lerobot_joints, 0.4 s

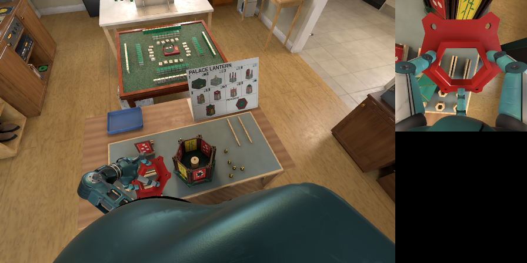R joints -20 8 96 -51 -93 -143, 414 -23 149, -21 -42 -88, -81 58 -8, 105, tips 0 -61 153, 53 31 153, -51 30 153. Torso joints 812. Base. Head -37 57. Camera 86 -42 893, 43 -33 -84, -60 -80 0
{"j1.pos": -19.6, "j2.pos": 8.3, "j3.pos": 96.4, "j4.pos": -51.0, "j5.pos": -93.4, "j6.pos": -142.8, "grip.pos": 71, "thumb_x.pos": 0.0, "thumb_y.pos": -61.4, "thumb_z.pos": 153.1, "index_x.pos": 53.3, "index_y.pos": 30.8, "index_z.pos": 152.7, "middle_x.pos": -51.5, "middle_y.pos": 29.7, "middle_z.pos": 152.8, "t1.pos": 811.8, "forward.pos": 0.0, "left.pos": 0.0, "turn_left.pos": 0.0, "pan.pos": -36.9, "tilt.pos": 57.1}

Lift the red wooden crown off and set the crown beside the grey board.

{"j1.pos": -13.7, "j2.pos": 2.2, "j3.pos": 105.3, "j4.pos": -40.7, "j5.pos": -89.5, "j6.pos": -133.1, "grip.pos": 61, "thumb_x.pos": 0.0, "thumb_y.pos": -44.5, "thumb_z.pos": 152.3, "index_x.pos": 32.3, "index_y.pos": 8.8, "index_z.pos": 149.7, "middle_x.pos": -32.5, "middle_y.pos": 13.8, "middle_z.pos": 150.9, "t1.pos": 811.9, "forward.pos": 0.0, "left.pos": 0.0, "turn_left.pos": 0.0, "pan.pos": -36.9, "tilt.pos": 57.1}
